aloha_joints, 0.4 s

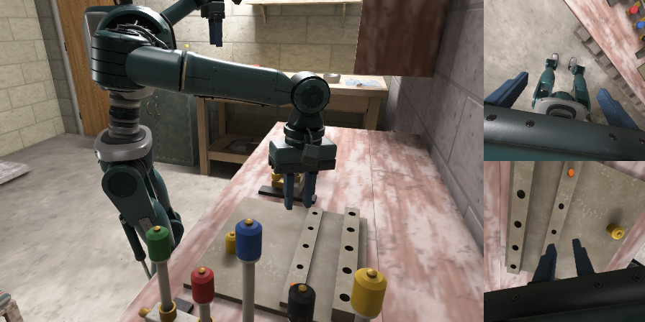R joints 79 95 -90 85 -88 80 -96, 331 -608 140, 0 1 -100, -100 7 0, 27. L joints 121 28 -82 115 -56 98 -88, 301 59 389, 0 0 -100, 0 -100 0, 110. Torso joints 483. Base. Camera 96 -1094 458, 23 89 -40, 97 -25 0
[2.105, 0.483, -1.427, 2.004, -0.970, 1.705, -1.543, 1.00, 1.387, 1.656, -1.565, 1.485, -1.529, 1.401, -1.679, 0.24, 0.483, 0.000, 0.000, 0.000]

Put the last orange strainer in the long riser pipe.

[2.105, 0.483, -1.427, 2.003, -0.970, 1.706, -1.544, 1.00, 1.287, 1.627, -1.645, 1.167, -1.405, 1.256, -1.992, 0.24, 0.483, 0.000, 0.000, 0.000]
